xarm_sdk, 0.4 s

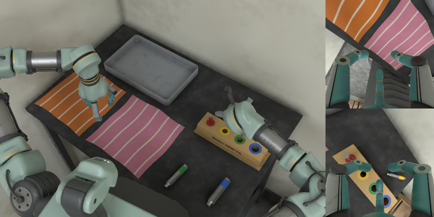R 610 -115 111, 55 19 -81, 28 -96 -3, 43, tips 0 -29 133, 25 15 133, -26 15 133. L 409 298 168, 0 0 -100, 87 -50 0, 60, tips 0 38 147, 33 -19 147, -33 -19 147. Base. Camera -110 -266 1153, 50 31 -81, 46 -89 -5
right.set_servo_cartesian([609.5, -115.2, 111.0, -177.6, -35.7, 15.0])
right.set_gripper_position(254)
right.move_thumb(0.0, -29.1, 132.7)
right.move_index(25.2, 14.6, 132.5)
right.move_middle(-25.6, 14.7, 132.7)
left.set_servo_cartesian([409.1, 297.9, 168.3, 179.9, -0.2, 60.0])
left.set_gripper_position(358)
left.move_thumb(0.0, 37.8, 146.8)
left.move_index(32.8, -19.0, 146.6)
left.move_middle(-33.0, -18.8, 146.7)
base.move(0.0, 0.0, 0.0)

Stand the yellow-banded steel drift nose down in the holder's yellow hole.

right.set_servo_cartesian([633.0, -176.0, 98.2, -179.3, -19.5, -20.0])
right.set_gripper_position(257)
right.move_index(24.5, 14.2, 132.4)
right.move_middle(-25.4, 15.1, 132.5)
left.set_servo_cartesian([409.0, 297.9, 168.3, 179.9, -0.1, 60.0])
left.set_gripper_position(361)
left.move_thumb(0.0, 37.7, 146.8)
left.move_index(33.0, -19.2, 146.8)
left.move_middle(-32.8, -18.6, 147.0)
base.move(0.2, 0.0, 0.0)
